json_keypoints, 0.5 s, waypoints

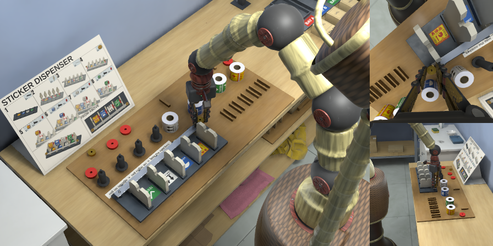R 546 -109 73, 0 0 -100, 62 79 0, 26. Base. Camera -101 821 1492, 38 -49 -79, -80 -60 -1
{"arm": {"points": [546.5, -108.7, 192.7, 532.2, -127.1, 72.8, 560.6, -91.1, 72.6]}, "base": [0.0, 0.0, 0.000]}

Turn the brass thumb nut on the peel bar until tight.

{"arm": {"points": [547.4, -109.7, 193.0, 526.9, -107.0, 73.0, 567.7, -112.4, 72.9]}}
